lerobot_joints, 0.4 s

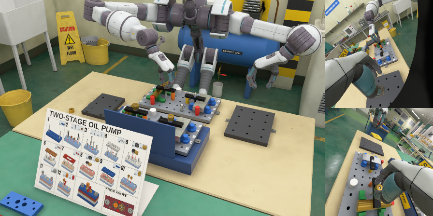R joints 142 37 -103 109 93 -46 13, 708 41 109, 0 0 -100, 49 87 0, 15, tips 22 38 153, 34 72 154, 9 74 154. L joints 124 69 -69 79 120 -95 -64, 717 501 197, -1 1 -100, -17 99 1, 40, tips 21 -28 153, 33 -88 155, 9 -88 155. Torso joints 288. Base. Camera 2013 506 877, -78 -29 -55, -35 94 -1
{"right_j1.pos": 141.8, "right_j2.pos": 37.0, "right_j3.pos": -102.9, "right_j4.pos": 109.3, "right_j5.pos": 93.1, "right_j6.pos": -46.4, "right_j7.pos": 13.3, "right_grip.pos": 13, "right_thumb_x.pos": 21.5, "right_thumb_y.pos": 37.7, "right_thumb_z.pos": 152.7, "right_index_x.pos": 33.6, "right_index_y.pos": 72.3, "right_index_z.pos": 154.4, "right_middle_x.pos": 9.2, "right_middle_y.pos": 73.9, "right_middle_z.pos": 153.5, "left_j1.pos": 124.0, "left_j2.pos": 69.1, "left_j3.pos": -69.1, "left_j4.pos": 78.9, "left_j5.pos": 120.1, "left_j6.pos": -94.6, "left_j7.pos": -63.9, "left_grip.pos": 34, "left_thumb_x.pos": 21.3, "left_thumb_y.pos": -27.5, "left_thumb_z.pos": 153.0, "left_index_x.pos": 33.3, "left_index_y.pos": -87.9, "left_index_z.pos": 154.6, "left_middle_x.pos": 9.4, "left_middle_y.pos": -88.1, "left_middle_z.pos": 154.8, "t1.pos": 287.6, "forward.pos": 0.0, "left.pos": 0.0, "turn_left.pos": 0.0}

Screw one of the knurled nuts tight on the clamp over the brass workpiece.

{"right_j1.pos": 141.9, "right_j2.pos": 35.5, "right_j3.pos": -101.9, "right_j4.pos": 114.9, "right_j5.pos": 71.6, "right_j6.pos": -57.4, "right_j7.pos": 53.5, "right_grip.pos": 0, "right_thumb_x.pos": 23.3, "right_thumb_y.pos": 58.9, "right_thumb_z.pos": 145.8, "right_index_x.pos": 31.5, "right_index_y.pos": 61.5, "right_index_z.pos": 150.6, "right_middle_x.pos": 8.2, "right_middle_y.pos": 63.2, "right_middle_z.pos": 149.2, "left_j1.pos": 123.9, "left_j2.pos": 69.1, "left_j3.pos": -69.1, "left_j4.pos": 78.8, "left_j5.pos": 120.1, "left_j6.pos": -94.6, "left_j7.pos": -64.0, "left_grip.pos": 34, "left_thumb_x.pos": 21.5, "left_thumb_y.pos": -27.2, "left_thumb_z.pos": 153.1, "left_index_x.pos": 33.3, "left_index_y.pos": -87.8, "left_index_z.pos": 154.6, "left_middle_x.pos": 9.4, "left_middle_y.pos": -88.1, "left_middle_z.pos": 154.9, "t1.pos": 288.5, "forward.pos": -0.1, "left.pos": 0.1, "turn_left.pos": 0.0}
